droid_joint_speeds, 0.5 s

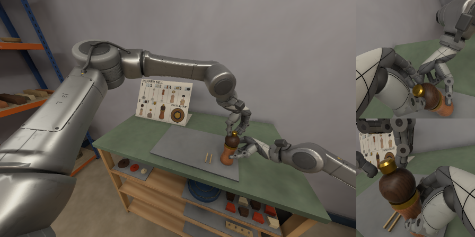R joints 45 64 -43 109 -91 35 -128, 576 -87 71, -13 80 -58, 99 16 0, 37, tips 14 24 134, 26 76 135, 7 77 135, -11 46 60. L joints 112 44 -90 92 -77 48 -157, 574 -81 178, 0 1 -100, -64 77 0, 28, tips 15 -29 134, 26 -73 136, 6 -73 135, -11 -44 65. Torso joints 598. Base. Head 17 30. Camera 141 25 462, 83 25 -50, 28 -96 0

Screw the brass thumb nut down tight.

[0.00, 0.00, 0.00, 0.00, 0.00, 0.00, 0.00, 0.79, 0.000, 0.000, -0.002, 0.000, 0.000, 0.000, 0.000, 0.000, 0.000, 0.000, 0.000, 0.000, 0.57, -0.38, -0.45, -0.04, -0.26, 0.57, 2.09, 0.73, 0.000, 0.000, 0.000, 0.000, 0.000, 0.000, 0.000, 0.000, 0.000, 0.000, 0.001, 0.006, 0.000, 0.000, 0.000, 0.000, 0.00, 0.00]
